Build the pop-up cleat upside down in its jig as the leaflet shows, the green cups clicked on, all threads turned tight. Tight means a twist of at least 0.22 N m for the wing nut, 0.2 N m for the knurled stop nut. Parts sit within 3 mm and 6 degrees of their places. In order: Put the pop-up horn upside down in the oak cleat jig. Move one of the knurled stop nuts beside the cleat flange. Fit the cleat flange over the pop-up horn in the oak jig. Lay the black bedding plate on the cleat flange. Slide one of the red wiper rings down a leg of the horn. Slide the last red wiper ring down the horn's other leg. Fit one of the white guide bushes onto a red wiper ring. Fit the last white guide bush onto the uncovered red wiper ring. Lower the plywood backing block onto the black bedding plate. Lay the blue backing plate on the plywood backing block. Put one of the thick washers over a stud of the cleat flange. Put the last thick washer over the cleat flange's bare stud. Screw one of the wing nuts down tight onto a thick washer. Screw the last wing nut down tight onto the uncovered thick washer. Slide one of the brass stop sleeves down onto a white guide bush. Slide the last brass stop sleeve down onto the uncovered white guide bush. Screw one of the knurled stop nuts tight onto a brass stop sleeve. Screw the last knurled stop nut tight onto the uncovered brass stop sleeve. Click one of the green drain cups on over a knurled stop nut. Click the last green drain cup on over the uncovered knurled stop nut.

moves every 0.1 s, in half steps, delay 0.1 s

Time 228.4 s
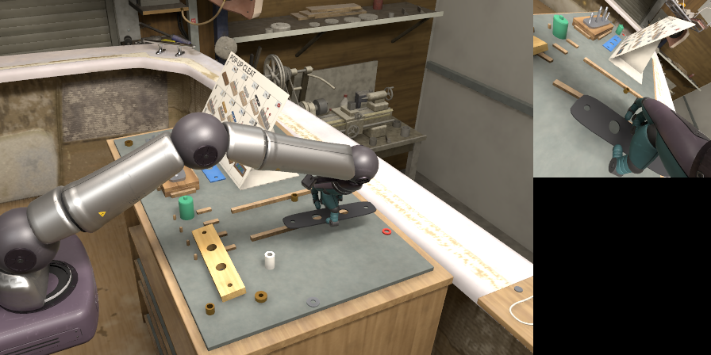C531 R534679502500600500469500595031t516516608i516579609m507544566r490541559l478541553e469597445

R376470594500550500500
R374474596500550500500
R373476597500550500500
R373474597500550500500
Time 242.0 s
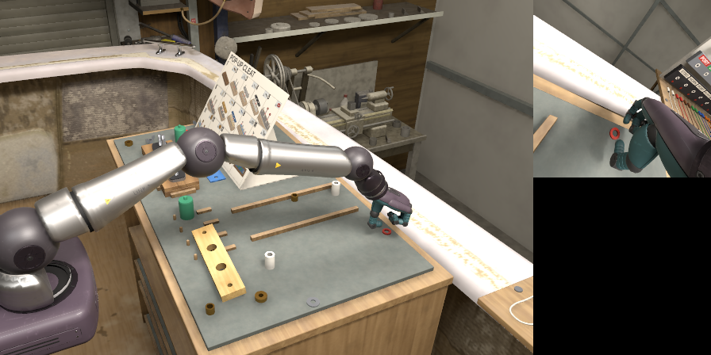C531 R577690503500600500597500525017t516524606i517568607m506544573r490540565l479539559e468617468

R498532497l500500501
R499520498
hold
hold
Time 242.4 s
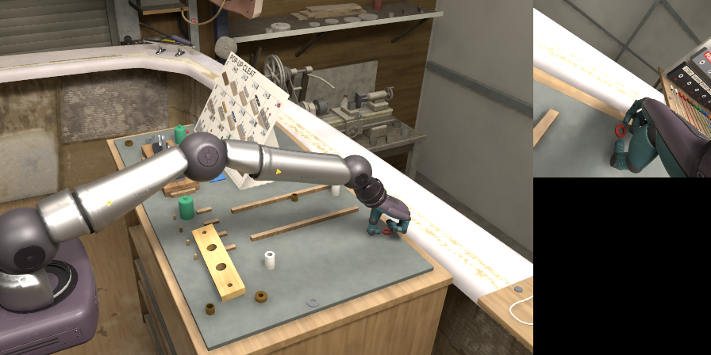C531 R577695503500600500597500525019t516523606i517570607m506544574r490540566l479539560e468620468

hold
R498498497
hold
Rt501505500i501495500
R498498497501500502500
Ri501495500
Ri500495500
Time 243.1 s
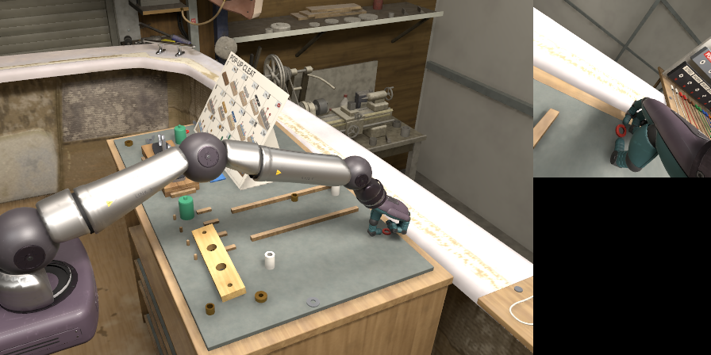C531 R577695503500600500597500525014t517526606i518567607m506544575r490540566l479539560e468620468

R499498498t500501500i500495500
Rt500502500i500495500
Rt500503500i500495500
Rt500500499i500499499
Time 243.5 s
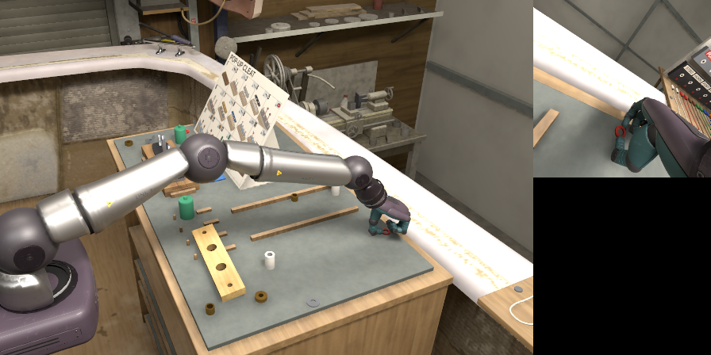C531 R577695503500600500597500525009t517529606i518562608m506544574r490540566l479539560e469621468

Rt501503498i501497498m500500497r500501498l500500498
R498500497r500500497l501500497
R498498497t500504499i500496499m500500497r500500497
R498490497m500500497r500500497l501501497
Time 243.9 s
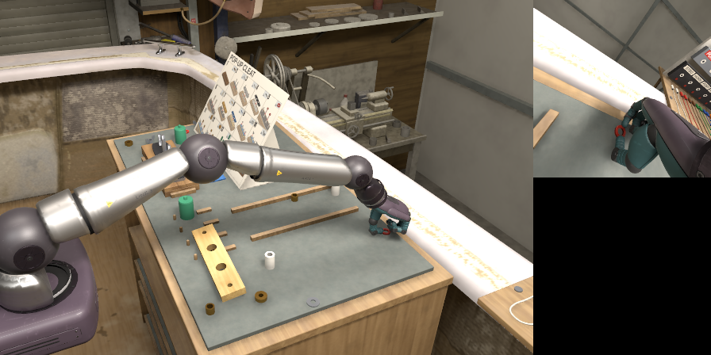C531 R577695503500600500597500525008t518529606i518562608m506544572r490540564l479539558e469621467

R496480498i501495498m500500497r500500497
R490462500m500500497r500500497l500500498
R476444508500496500500t500504498i501494498m500500497r500500497l500500498
R438442521500488500500
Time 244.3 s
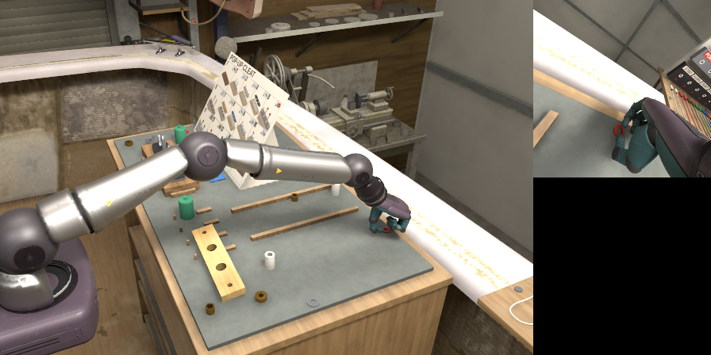C531 R576693503500600500597500525007t517530607i518561608m506544568r490540561l479540555e468619468

R400446537500480500500m500500497r500501498l500501498
R367456549500474500500
R352460552500470500500e411376518
R348462553500470500500m500501499r500501499l500501500e413386510
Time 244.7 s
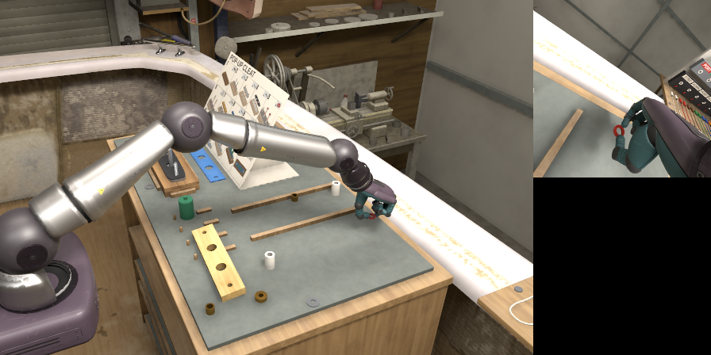C531 R567685507500600500595500531007t517531607i518561609m506544565r490541558l479540553e460602471

R346464554498470501500
R348464553498470501500
R346464554498468501500
R349462555500468500500
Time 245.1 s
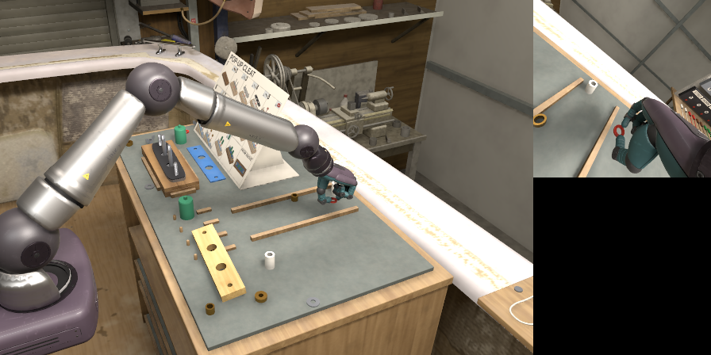C531 R541679517500600500588500548007t517531607i518561609m506545564r490542558l478541552e446585472

R348462557500470500500
R352464562500472500500
R353466567500472503500
R356468571500474503500
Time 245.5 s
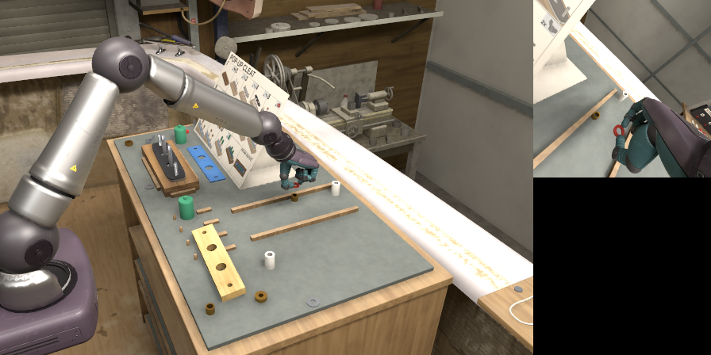C531 R521674525501600500580499560007t517531607i518561609m506545564r490542557l478541552e433573470

R359468575500474503500
R361468581500476500500
R363470584500476500500
R364470588500478500500
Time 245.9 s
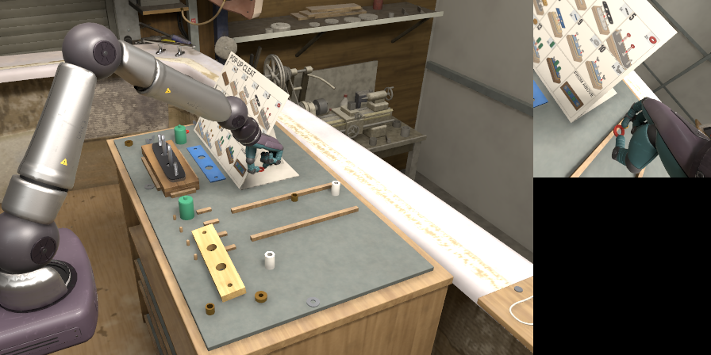C531 R496668539500600500569500572007t517531607i518561609m506545564r490542557l478541552e422568470

R364472588500478500500
R367472589501478502500
R365470587501478502500e433504520
R365470587501478502500
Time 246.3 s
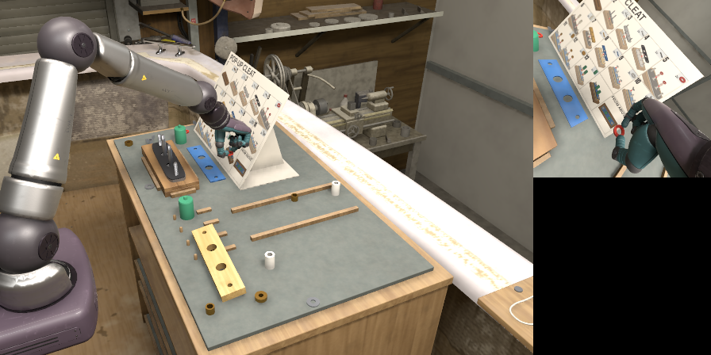C531 R475664553500600500560500580007t517531607i518561609m506545564r490542557l478541552e411566472

R365470590500478500500
R364472588500478500500
R365472590500478500500
R364472588500478500500
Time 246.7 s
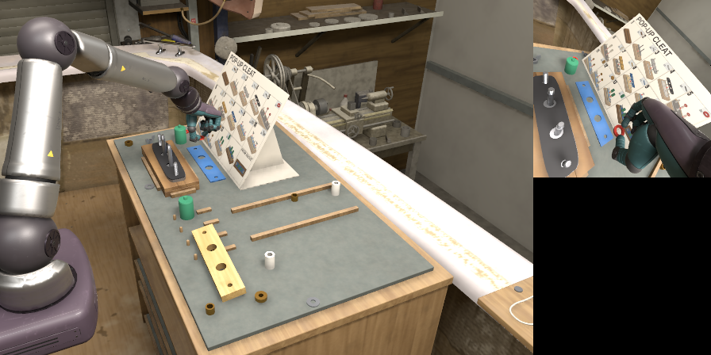C531 R454660568500600500550500587007t517531607i518561609m506545564r490542557l478541552e401567476

R368474588500478500500
R384488576503480500500
R405508560503484500500
R440532537
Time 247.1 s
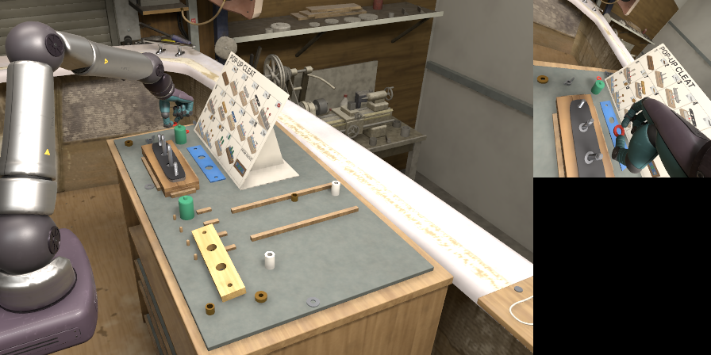C531 R434656582500600499539500592007t517531607i518561609m506545564r490542557l478541552e394571480

R467544519500494500500
R486538505
hold
hold
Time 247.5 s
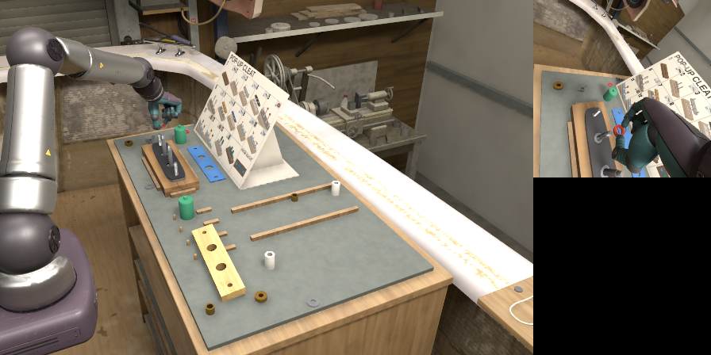C531 R426662588500600500535500594007t517531607i518561609m506545564r490542557l478541552e392574484

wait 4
R500498497
hold
hold
R499508498507500502500
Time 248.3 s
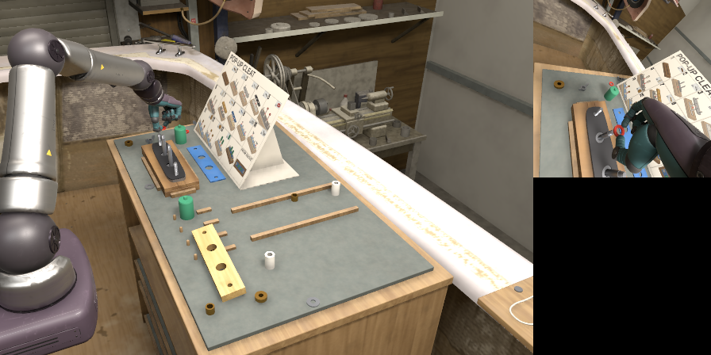C531 R426663588500600500535500594007t517531607i518561609m506545564r490542557l478541552e392574485

R497516500512500503500
R498524497512500503500
R498526497
R498526497504500502500
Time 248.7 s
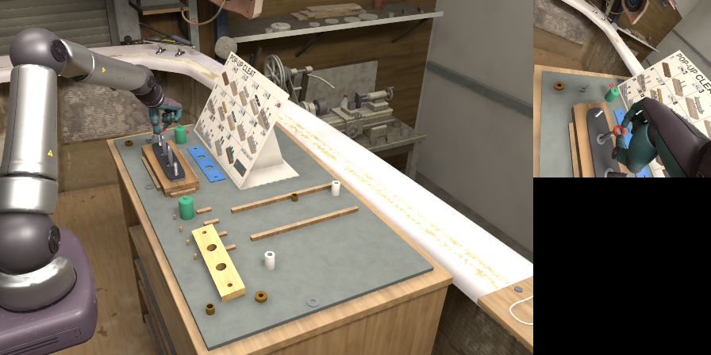C531 R426665588499600504535497594007t517531607i518561609m506545564r490542557l478541552e393574484

R499526498
R499524498t500503498i501494496r499501500
R500524497
R500522497
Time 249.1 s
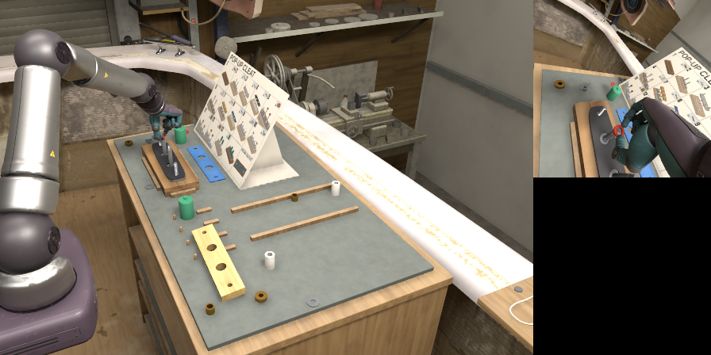C531 R426669588498600505535496594007t517531607i518561609m506545564r490542557l478541552e395575485

R499524496
R500532497498500507500
R500540497496500511500
R502548499494500509500
